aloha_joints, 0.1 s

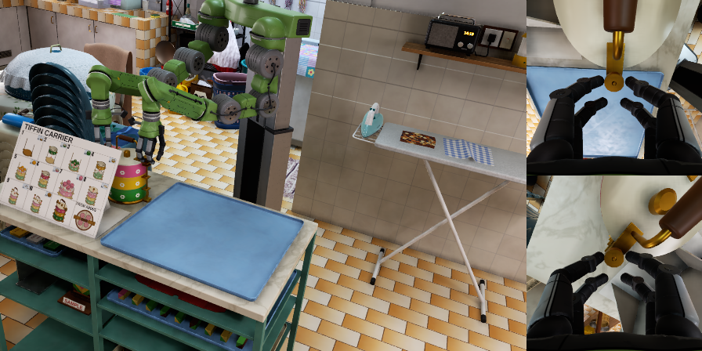R joints -21 60 -2 51 126 140 74, 651 16 1007, 0 0 -100, 29 96 0, 29, tips 18 -21 147, 18 24 147, -18 17 146, -18 -18 146. L joints -2 -5 79 40 116 152 151, 533 182 1006, 0 -1 -100, -84 -55 0, 29, tips 18 23 147, 18 -23 147, -18 -18 146, -18 18 146. Torso joints 756. Base. Camera 1157 1605 1761, -56 -69 -46, -81 58 11
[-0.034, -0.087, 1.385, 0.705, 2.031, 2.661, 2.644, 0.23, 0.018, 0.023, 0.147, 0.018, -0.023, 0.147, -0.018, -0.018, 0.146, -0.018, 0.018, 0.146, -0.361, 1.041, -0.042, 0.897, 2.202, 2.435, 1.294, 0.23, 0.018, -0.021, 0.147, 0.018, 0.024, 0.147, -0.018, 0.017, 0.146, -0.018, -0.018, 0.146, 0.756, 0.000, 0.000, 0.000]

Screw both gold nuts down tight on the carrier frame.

[-0.041, -0.081, 1.340, 0.769, 1.958, 2.744, 2.886, 0.09, 0.018, 0.018, 0.147, 0.018, -0.017, 0.147, -0.018, -0.016, 0.147, -0.018, 0.016, 0.147, -0.368, 1.042, -0.024, 0.870, 2.222, 2.410, 0.996, 0.08, 0.018, -0.018, 0.147, 0.018, 0.017, 0.147, -0.018, 0.016, 0.146, -0.018, -0.016, 0.146, 0.756, 0.000, 0.000, 0.001]
